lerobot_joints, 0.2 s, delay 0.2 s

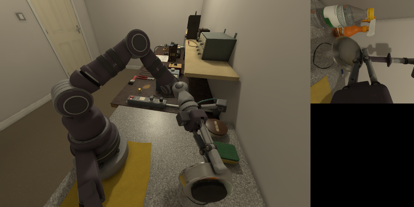R joints -8 58 -24 99 69 29 -33, 180 -251 194, -38 -91 -18, 11 -24 97, 3. Camera 46 -268 398, 42 66 -63, 84 -54 0
{"j1.pos": -8.4, "j2.pos": 57.5, "j3.pos": -24.1, "j4.pos": 99.0, "j5.pos": 69.3, "j6.pos": 29.0, "j7.pos": -33.1, "grip.pos": 3}

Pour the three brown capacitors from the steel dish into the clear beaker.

{"j1.pos": -8.6, "j2.pos": 58.0, "j3.pos": -24.1, "j4.pos": 99.2, "j5.pos": 69.5, "j6.pos": 28.8, "j7.pos": -32.7, "grip.pos": 0}
